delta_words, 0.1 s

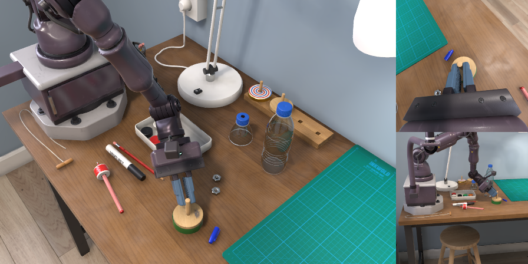R -26 632 454, 23 64 -73, -96 0 -30, 9. Camera 691, 0 70 71, 100 0 0

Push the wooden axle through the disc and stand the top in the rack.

R down 10 close 9
